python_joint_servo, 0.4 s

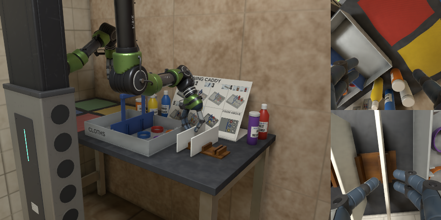R joints -6 -5 97 -40 -95 -86, 424 -257 87, 0 0 -100, 1 100 0, 24, tips 0 -21 145, 12 21 147, -12 20 147. L joints 0 -7 130 -27 -92 -144, 429 272 272, 0 0 -100, 70 71 0, 92, tips 0 55 145, 12 -54 146, -12 -54 146. Torso joints 816. Base. Camera -562 -895 489, 75 60 -26, 63 -78 0
right.servo_j([-0.099, -0.095, 1.688, -0.693, -1.655, -1.505])
right.gripper.move(0.024)
right.move_thumb(0.000, -0.021, 0.145)
right.move_index(0.012, 0.021, 0.147)
right.move_middle(-0.012, 0.020, 0.147)
left.servo_j([-0.001, -0.127, 2.275, -0.477, -1.609, -2.506])
left.gripper.move(0.092)
left.move_thumb(0.000, 0.055, 0.145)
left.move_index(0.012, -0.054, 0.146)
left.move_middle(-0.012, -0.054, 0.146)
torso.move(0.816)
base.move(0.000, 0.000, 0.000)

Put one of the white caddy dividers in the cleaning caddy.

right.servo_j([-0.097, -0.091, 1.661, -0.692, -1.641, -1.486])
right.gripper.move(0.026)
right.move_thumb(0.000, -0.022, 0.146)
right.move_middle(-0.012, 0.021, 0.147)
left.move_thumb(0.000, 0.056, 0.145)
